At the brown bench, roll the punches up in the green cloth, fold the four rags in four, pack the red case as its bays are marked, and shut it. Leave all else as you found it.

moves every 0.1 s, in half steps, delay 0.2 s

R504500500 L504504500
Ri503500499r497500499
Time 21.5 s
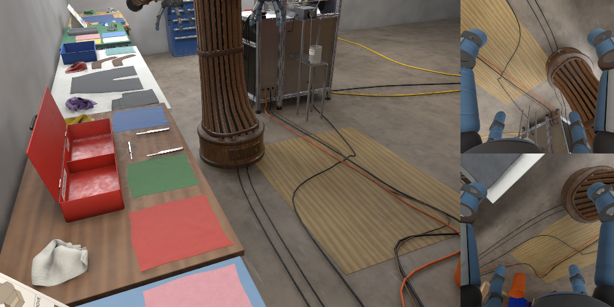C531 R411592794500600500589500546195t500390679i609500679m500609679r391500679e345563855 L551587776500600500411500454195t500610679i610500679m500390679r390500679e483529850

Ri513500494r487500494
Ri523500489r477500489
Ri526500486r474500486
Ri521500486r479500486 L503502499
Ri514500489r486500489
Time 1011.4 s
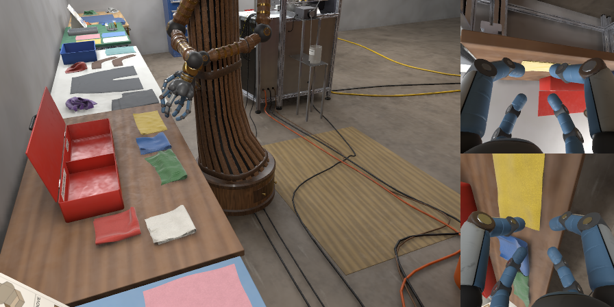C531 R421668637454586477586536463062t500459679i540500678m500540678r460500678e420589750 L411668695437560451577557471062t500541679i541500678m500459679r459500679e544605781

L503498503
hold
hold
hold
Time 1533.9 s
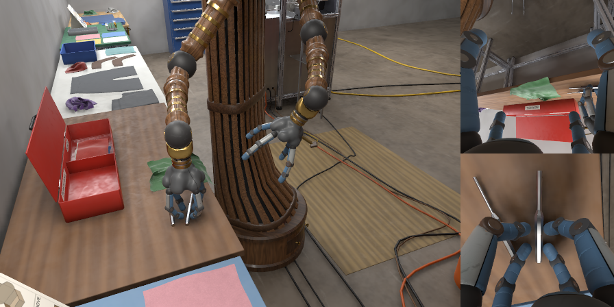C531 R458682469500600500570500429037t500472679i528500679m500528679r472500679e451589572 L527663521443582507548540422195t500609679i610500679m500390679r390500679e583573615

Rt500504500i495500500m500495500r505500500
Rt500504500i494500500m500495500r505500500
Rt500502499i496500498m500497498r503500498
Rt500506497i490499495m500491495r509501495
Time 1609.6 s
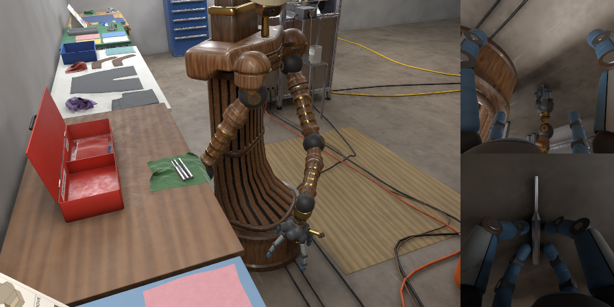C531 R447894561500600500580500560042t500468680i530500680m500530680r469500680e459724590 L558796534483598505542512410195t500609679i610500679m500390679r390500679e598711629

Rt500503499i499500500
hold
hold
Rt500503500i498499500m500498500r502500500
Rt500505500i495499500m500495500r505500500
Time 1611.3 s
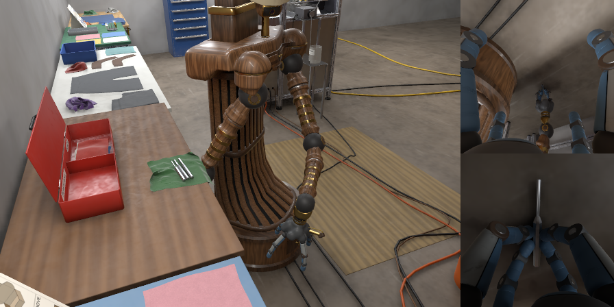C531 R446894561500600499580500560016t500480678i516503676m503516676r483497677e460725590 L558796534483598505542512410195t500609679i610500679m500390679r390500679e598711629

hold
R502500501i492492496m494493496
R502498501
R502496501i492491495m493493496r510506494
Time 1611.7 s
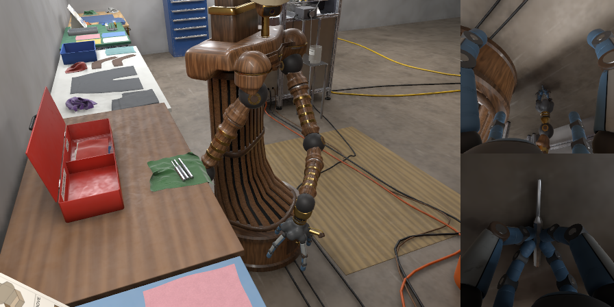C531 R446894561500600500580500560014t500482677i516503676m503516675r484498676e460725590 L558796534483598505542512410195t500609679i610500679m500390679r390500679e598711629

R502494501i492490495m492493496
R500492500
R500492500
R500492500i491490496r510507495
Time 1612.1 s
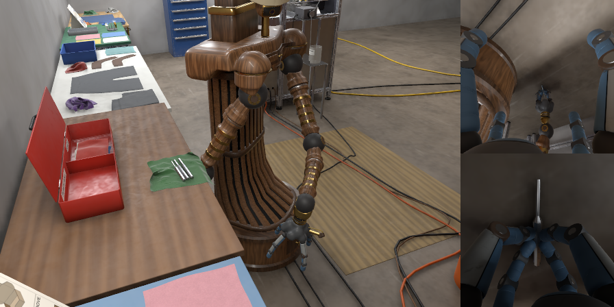C531 R447894561500600500580500560014t500482677i516502676m503516676r484498676e459724590 L558796534483598505542512410195t500609679i610500679m500390679r390500679e598711629

R500488500
R499484502t501508495m491492496
R500482500
R502484501
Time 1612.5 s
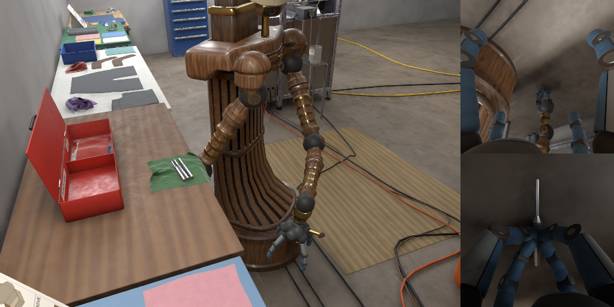C531 R446892561500600500580500560014t500482677i516502677m502516676r485498676e457723591 L558796534483598505542512410195t500609679i610500679m500390679r390500679e598711629

R499488502t501506497i491490494m490492495r511508494
hold
hold
hold
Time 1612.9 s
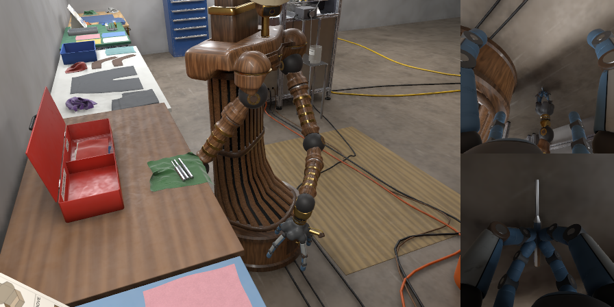C531 R447889561500600500580500560012t500484676i516502677m502516676r484498677e453720593 L558796534483598505542512410195t500609679i610500679m500390679r390500679e598711629

R527498497500504500500
R551498494500510500500t501505498i490490494m490491495r511509493
R562498493500514500500
R560498495500514500500
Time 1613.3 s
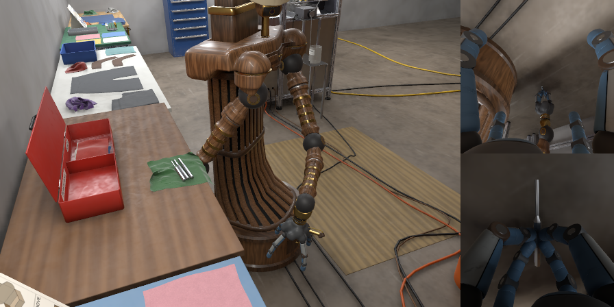C531 R450889561500600500581500558012t500484676i516502677m502516676r484499677e453720593 L558796534483598505542512410195t500609679i610500679m500390679r390500679e598711629

R562498495500512500500
R560498495500512500500
R562498495500512500500
R560498495500512500500
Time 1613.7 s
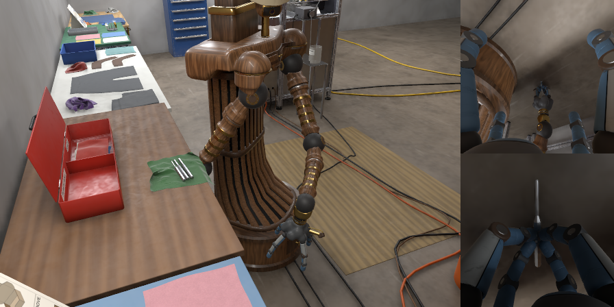C531 R463889559500600500587500550012t500484676i516502677m502516676r484499677e457722598 L558796534483598506542512410195t500609679i610500679m500390679r390500679e598711629

R560498495498512499500
R560498495498514499500
R560498495500514500500t501504497i489490493m489490494r511510493e535520520
R557500496500512500500t501504498
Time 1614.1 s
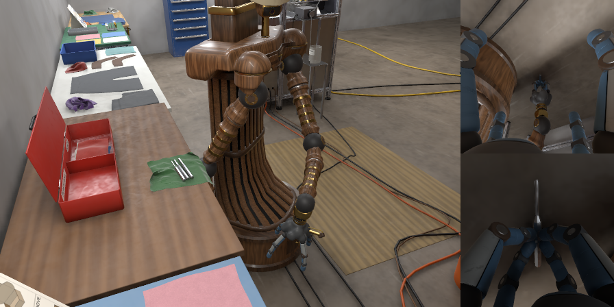C531 R476889558500600500591500541012t500484676i516502677m502516676r484499677e462726603 L558796534483598506542512410195t500609679i610500679m500390679r390500679e598711629

R535498498t501504498
R511498500t501504498
Rt501504498
R500498500501500498500t501504498
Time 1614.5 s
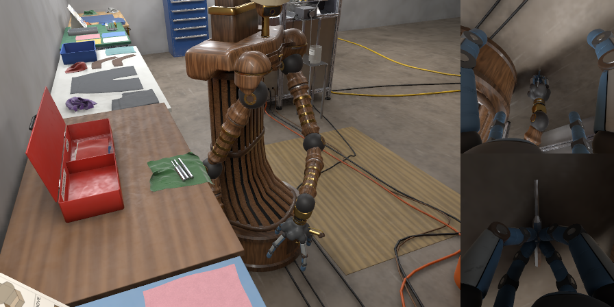C531 R486889557499600500594501535012t500484676i516502677m502516676r484499677e468729606 L558796534483598506542512410195t500609679i610500679m500390679r390500679e598711629

Rt501504498
Rt501504498
Rt501504498
R500494500t501504498 L499494502
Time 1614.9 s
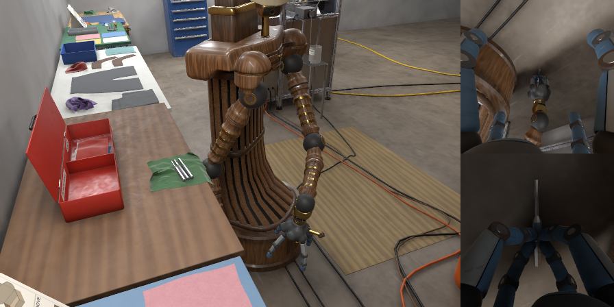C531 R486889557500600500594500535012t500484676i516502677m502516676r484499677e468729606 L558796534483598505542512410195t500609679i610500679m500390679r390500679e598711629

R500488500t502504498e502492501 L499488502e499490497
R500482500t502504498e503484499 L500482500e497480497
R500476500t502504498e503478497 L500476500e497472497
R500470500t502504498e501472498 L499470502e499468497
R499464502t502504498e501466498 L499464502e499462497
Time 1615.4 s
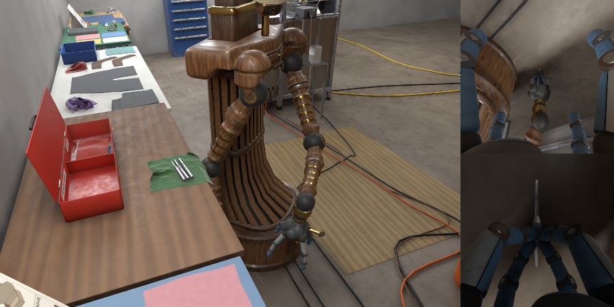C531 R486887557500600500594500535012t500484676i516502677m502516676r484499677e468727606 L558794534483598505542512410195t500609679i610500679m500390679r390500679e598709629

R499458502t502504498e500460500 L501458503e499458497
R500452500t502503498e497456501 L501452503e499456497
R500446500t502503498e492454504 L499448502e499456497
R500448500t502503498e492454504 L499450502e499456497
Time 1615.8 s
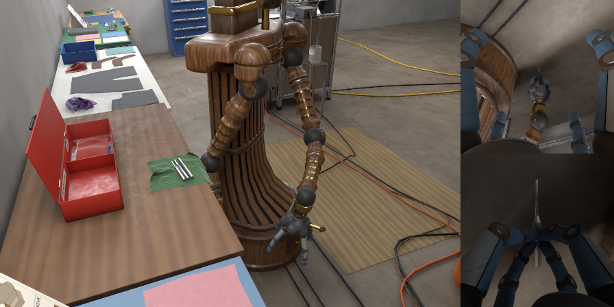C531 R486880557500600500594500535012t500484676i516502677m502516676r484499677e468719606 L558786534483598506542512410195t500609679i610500679m500390679r390500679e598702629

R500452500t502504499e497458501 L499452502e500456496
R502458501t502504499e501460498 L499456502e500456496
R502458501t502503499e501460496 L500458500e497456497
R502458501t502503498e501460496 L500458500e497456497
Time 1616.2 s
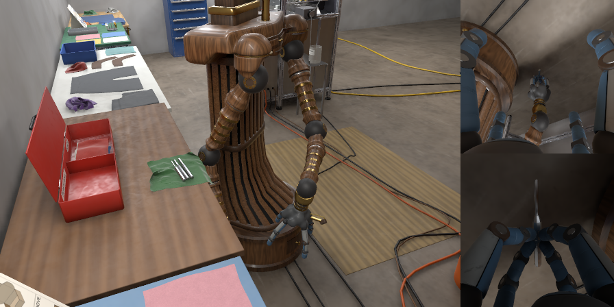C531 R486869557500600500594500535013t500484676i516502677m502516676r484499677e467709607 L558776534483598505542512410195t500609679i610500679m500390679r390500679e599693630

R500456500t502503498e501460498 L499458502e499456497
R500456500t502503498e500458500 L501456503e499458497
R500458500t502503498e501460498 L501458503e499458497
R500456500t502503498e501460498 L499456502e499458497
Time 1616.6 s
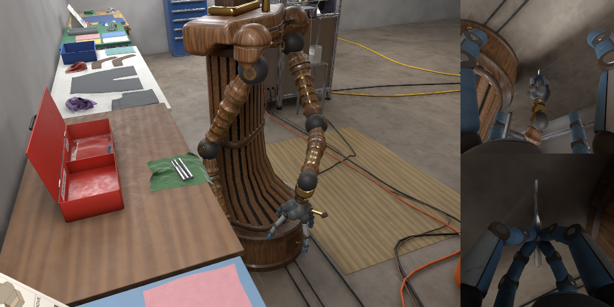C531 R486860557500600500594500535013t500484676i516502677m502516676r484499677e467700607 L558767534483598505542512410195t500609679i610500679m500390679r390500679e599683629

R500458500t502503498e501460498 L499458502e497456497
R500458500t502504499e501460496 L499458502e497456497
R500456500t502504499e501458498 L499456502e499456497
R499456502t502504499e501458498 L499456502e499456497
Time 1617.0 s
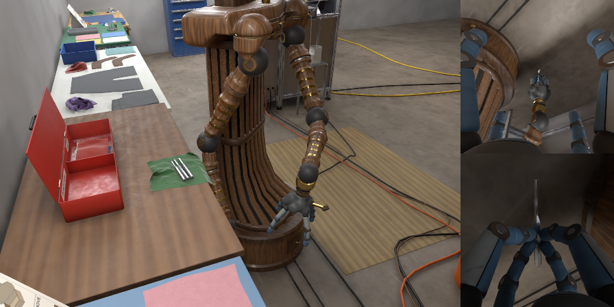C531 R486851557500600500594500535013t500484676i516501677m502516676r484499677e467691607 L558758534483598505542512410195t500609679i610500679m500390679r390500679e599674630

R499454502t502503498e498458499 L499456502e499456497
R502456501t502503498e499458497 L499456502e497456497
R500458500t502503498e501460496 L499458502e497456497
R500460500t502503498e503460497 L499460502e497456497
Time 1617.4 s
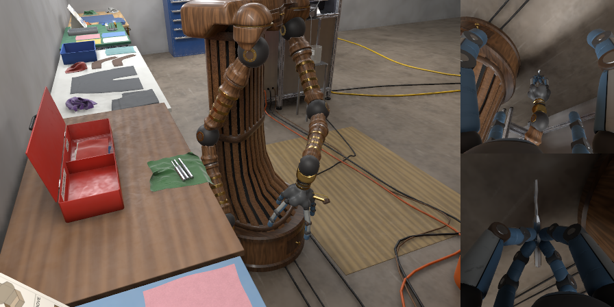C531 R486842557500600500594500535013t500484676i516502677m502516676r484499677e467682607 L558748534483598505542512410195t500609679i610500679m500390679r390500679e599665630

R499456502t502503498e500458500 L499456502e499456497
R499456502t502503498e500458500 L499456502e499456497
R500454500t502504498e498458499 L499454502e499456497
R500456500t502504499e499460497 L499456502e499456497
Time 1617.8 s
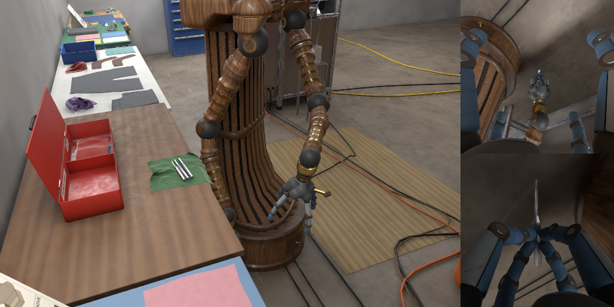C531 R486833557500600500594500535013t500484676i516501677m502516676r484499677e467673607 L558739534483598505542512410195t500609679i610500679m500390679r390500679e599656630

R499460502t502504499e501460496 L499460502e497456497
R500458500t502503498e501460498 L499460502e497456497
R500458500t502503498e501460498 L499458502e499458497
R499458502t502503498e501460498 L501458503e499458497
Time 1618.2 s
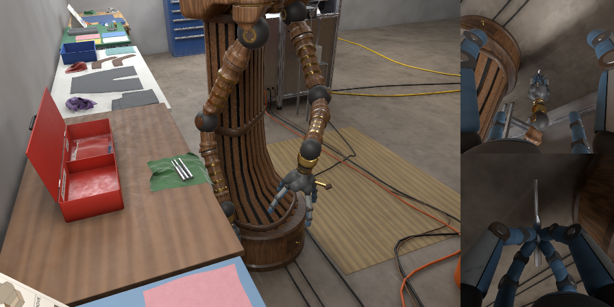C531 R486824557500600500594500535013t500484676i516502677m502516676r484499677e467664607 L558730534483598505542512410195t500609679i610500679m500390679r390500679e599647629

R502456501t502503498e501460498 L500458504e499456497
R500456500t502503498e501458498 L499456502e497456497
R499456502t502503498e499458497 L499456502e497456497
R499456502t502504499e498458499 L499456504e499456497
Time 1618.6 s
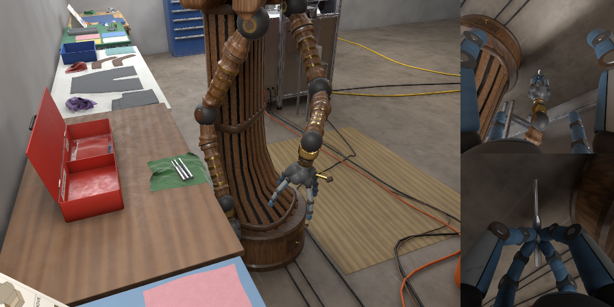C531 R486815557500600500594500535013t500484676i516501677m502516676r484499677e467655607 L558721534483598506542512410195t500609679i610500679m500390679r390500679e599638630

R499456502t502504499e500458500 L499456502e500456496
R500458500t502503498e501460498 L499458502e498456495
R500458500t502503498e501460498 L499458502e497456497
R500458500t502503498e501460496 L499458502e497456497
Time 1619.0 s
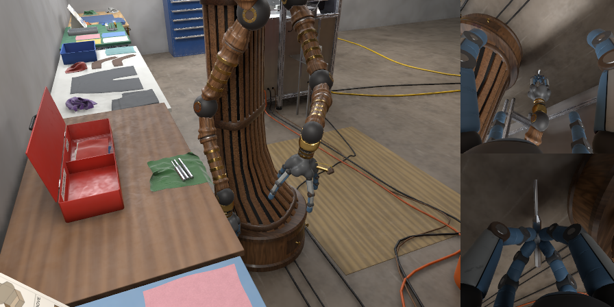C531 R486805557500600500594500535013t500484676i516501677m502516676r484499677e467646607 L558712534483598505542512410195t500609679i610500679m500390679r390500679e599629630

R499458502t502503499e501458498 L499458502e497456497
R499460502t502503499e501460496 L499460504e497456497
R499464502t502503498e507462494 L499464504e497456497
R499470502t502503498e509466493 L501470503e495458496
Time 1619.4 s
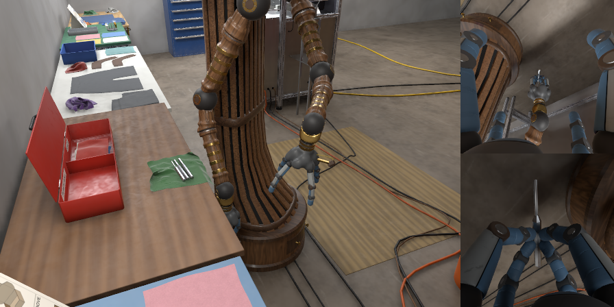C531 R486797557500600500594500535013t500483676i516501677m502516676r484499677e467637607 L558703534483598505542512410195t500609679i610500679m500390679r390500679e599620629

R499476502t502503498e504476495 L499478502e495470496
R499482502t502503499e501486498 L499484502e497482497
Rt502503499e498494499
R499494502t502503499
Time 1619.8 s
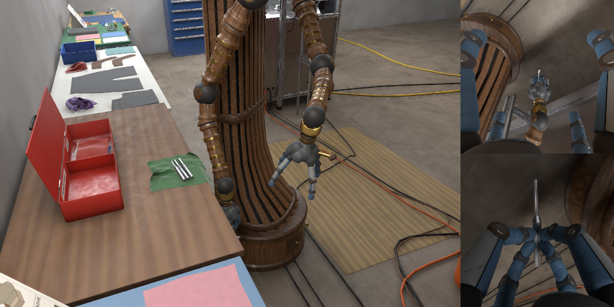C531 R486791557500600500594500535013t500483676i516501677m502516676r484499677e468630606 L558697534483598506542512410195t500609679i610500679m500390679r390500679e598612629

Rt502503498 L499496504
Rt502503498
Rt502503498
Rt502503499
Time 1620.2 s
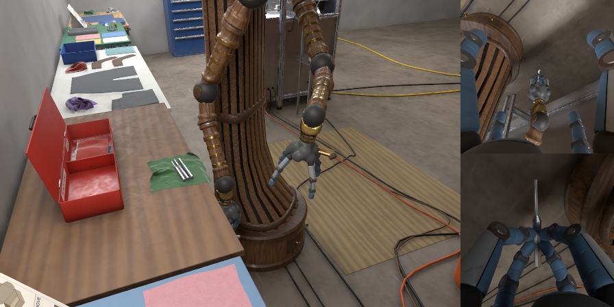C531 R486790557500600500594500535013t500483676i516501677m502516676r484499677e468629606 L558696534483598505542512410195t500609679i610500679m500390679r390500679e598611630

R500494500t502503499 L499494502
R500482500t502503499e501484498 L499482502e498480495
R499466502t502503498e501468496 L499466502e498464495
R499454502t502503498e498456499 L499454502e498454495
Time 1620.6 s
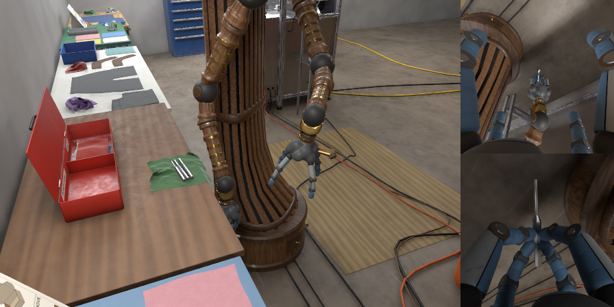C531 R486789557500600500594500535013t500483676i516501677m502516676r484499677e468629606 L558696534483598506542512410195t500609679i610500679m500390679r390500679e598611630

R499446502t502503499e492454505 L499446504e501456498
R499446502t502503499e492454505 L501446503e501456496
R499454502t502503499e498458499 L501456503e498456495
R502458501t502503498e501460496 L499460504e497456497
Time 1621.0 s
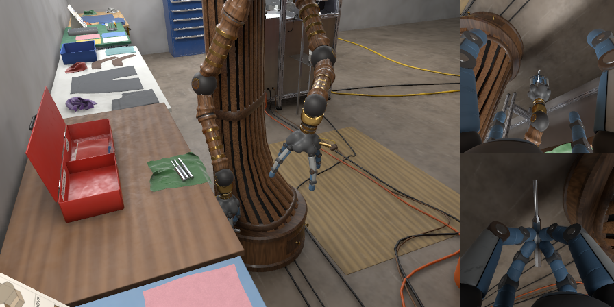C531 R486779557500600500594500535013t500483676i516501677m502516676r484499677e467620607 L558685534483598505542512410195t500609679i610500679m500390679r390500679e599603630

R502458501t502503498e501460496 L499458504e497456497
R502458501t502503499e501460496 L499456502e498456495
R500458500t502503499e501460496 L499458502e498456495
R499464502t502503499e507464494 L499466504e495456496
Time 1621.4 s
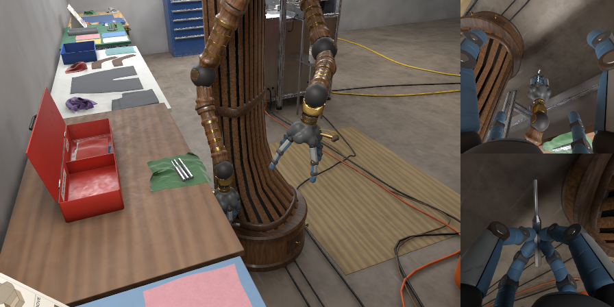C531 R486770557500600500594500535013t500483676i516501677m502516676r484499677e467611607 L558676534483598505542512410195t500609679i610500679m500390679r390500679e599594630

R499478502t502503498e511474489 L499478504e493464495
Rt502503498e507490492
R499498502t502503498
Rt502503499 L499498502
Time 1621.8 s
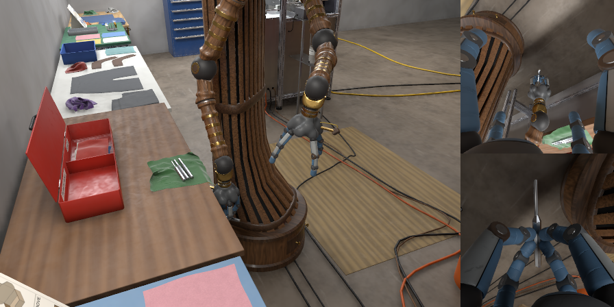C531 R486764557500600500594500535013t500483676i516501677m502516676r484499677e468603606 L558670534483598506542512410195t500609679i610500679m500390679r390500679e598586629

Rt502503499
Rt502503499
R504482501500504500500t502503499
R515454501500512500500t502503498
R523434500500518500500t502503498
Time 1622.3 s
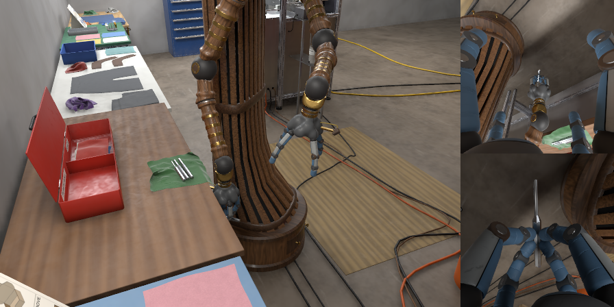C531 R486764557500600500594500535013t500483676i516501677m502516676r484499677e468603606 L558671534483598505542512410195t500609679i610500679m500390679r390500679e598586629

R525430501500520500500t502503498
R525430501500520500500t502503499
R526432499500520500500t502503499
R521430495498520499500t502503499
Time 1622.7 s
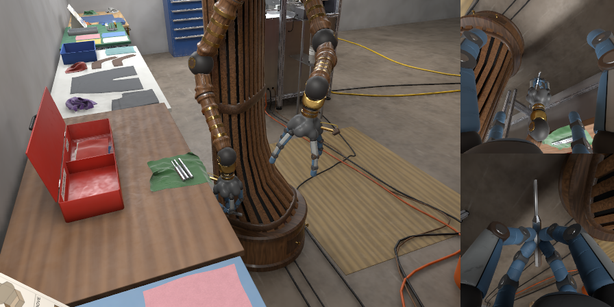C531 R490752557500600500597500523013t500483676i516501677m502516676r484499677e464600616 L558671534483598506542512410195t500609679i610500679m500390679r390500679e598586629

R511424493500520500500t502503499
R507420494501520498500t502503499e490482539
R503418493501520498500t502503498
R504418491500520500500t502503498
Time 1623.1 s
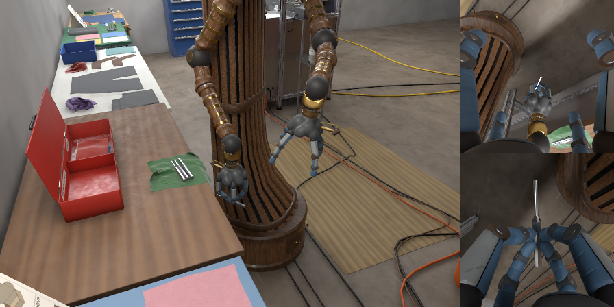C531 R494737556499600500600501508013t500484676i516501677m502516676r484499677e461596625 L558671534483598506542512410195t500609679i610500679m500390679r390500679e598586629

R504418491500518500500t502503498
R506420489500518500500t502503499
R504420491500520500500t502503499
R502418490500518500500t502503499
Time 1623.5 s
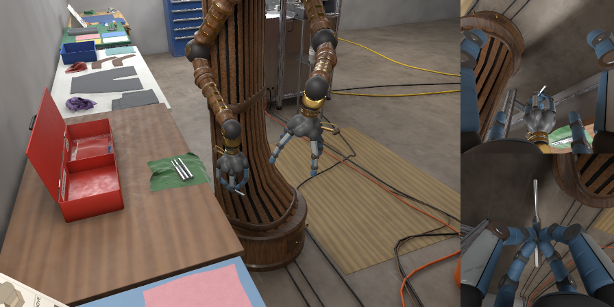C531 R495719554500600500600500493013t500483676i516501677m502516676r484499677e459592633 L558671534483598506542512410195t500609679i610500679m500390679r390500679e598586629

R496416492501512498500t502503498e482480515
R494414493501508498500t502503498e475476510
R494414493500508500500t502503499
R492414493500508500500t502503499
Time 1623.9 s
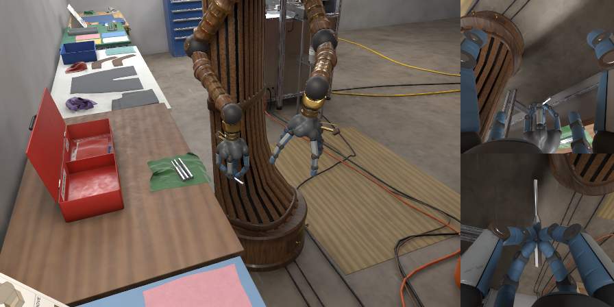C531 R496701551500600500598500481013t500484676i516501677m502516676r484499677e458588639 L558671534483598506542512410195t500609679i610500679m500390679r390500679e598586629

R494416493500508500500t502503499
R494414493500508500500t502503498 L490496498500498504500
R496414494500508500500t502503498 L471490491502494511500
R474430490499506502500t502503498 L457486484504492517500
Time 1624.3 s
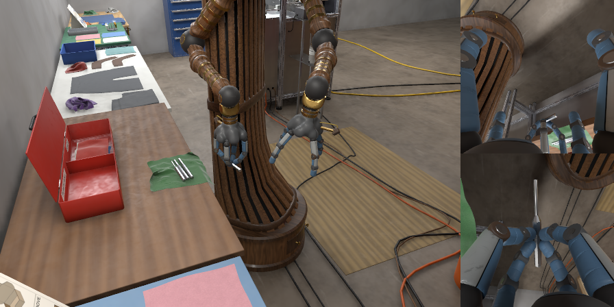C531 R494683550500600500597500475013t500484676i516501677m502516676r484499677e454583642 L558671534483598506542512410195t500609679i610500679m500390679r390500679e598586629

R441460482498506506500t502503499 L453486482504492517500
R417480476495506509500t502503499 L453486482504490518500
R409484475494506511500t502503499 L455488483504490518500
R410482477493506512500t502503499 L457486484504490518500
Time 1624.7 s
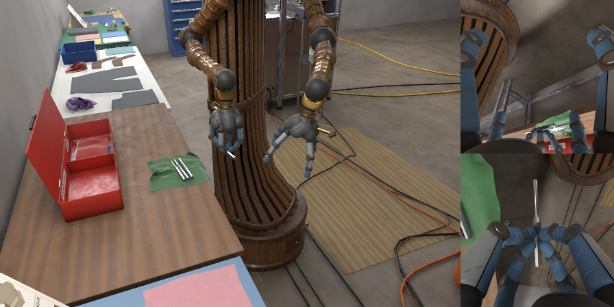C531 R488668547497600499595502470013t500483676i516501677m502516676r484499677e452580643 L550668531473596507544519413195t500609679i610500679m500390679r390500679e594582625

R410484477493506512500t502503498e492492499 L455486483504492518500
R412490478496504509500t502503498 L455488483504492518500
R415502477498502506500t502503498 L455488483502490518500
R413510476t502503499 L455488483504490518500
